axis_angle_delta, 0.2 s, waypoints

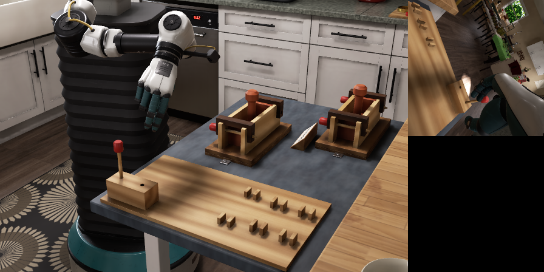R 349 -670 166, -31 -14 -94, 19 -98 8, 37, tips 15 21 125, 24 73 125, 6 73 126, -10 40 66, -22 39 59. Base. Camera 694 -1682 638, -20 88 -43, 98 21 -1

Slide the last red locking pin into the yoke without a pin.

position: -2.6 -4.4 0.7; rotation: -0.11 0.95 0.30 15.2; gripper: 3.8; thumb: 0.0 0.0 0.0; middle: 0.0 0.0 0.0; little: 0.0 0.0 0.0
base: 0.0 0.0 0.0
